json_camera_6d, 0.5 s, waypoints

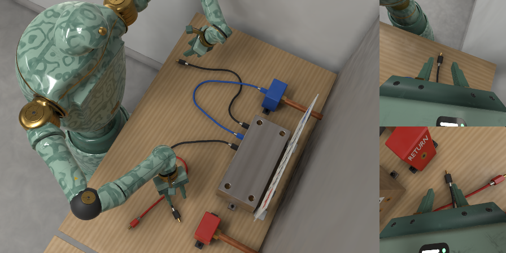R -47 255 1524, 19 74 65, -90 39 -19, 44. L -3 -312 1713, -53 14 84, 35 -86 37, 44. Base. Camera 2415, 2 -38 -92
{"right": {"position": [-0.047, 0.255, 1.524], "rotation": [0.391, 0.547, -0.740, -0.901, 0.390, -0.188], "gripper": 0.044}, "left": {"position": [-0.003, -0.312, 1.713], "rotation": [-0.771, -0.487, -0.409, 0.351, -0.862, 0.365], "gripper": 0.044}, "base": [0.000, 0.000, 0.000]}

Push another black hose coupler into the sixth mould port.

{"right": {"position": [-0.059, 0.277, 1.539], "rotation": [0.355, 0.561, -0.748, -0.920, 0.351, -0.174], "gripper": 0.044}, "left": {"position": [-0.003, -0.312, 1.713], "rotation": [-0.772, -0.488, -0.409, 0.352, -0.862, 0.365], "gripper": 0.044}, "base": [0.000, 0.000, 0.000]}
